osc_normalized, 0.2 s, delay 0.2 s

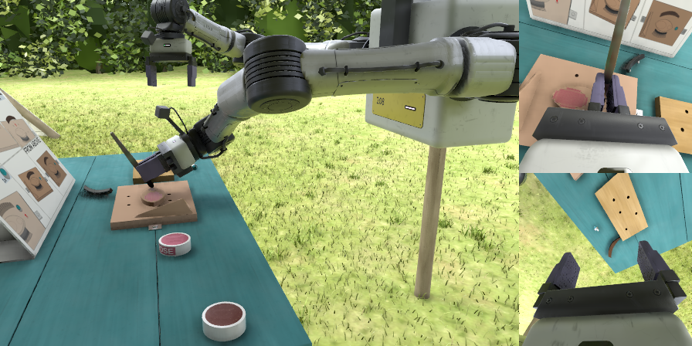R 555 -296 238, 6 13 -99, 92 -38 1, 94. L 635 -79 68, 91 11 -41, 12 -99 -1, 9. Base. Camera 601 846 330, -22 -93 -29, -97 24 -1

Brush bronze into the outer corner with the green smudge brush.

[0.000, 0.000, 0.000, 0.000, 0.000, 0.000, -1.00, -0.027, 0.020, -0.001, 0.000, 0.000, 0.000, 1.00, 0.000, -0.001, -0.001]
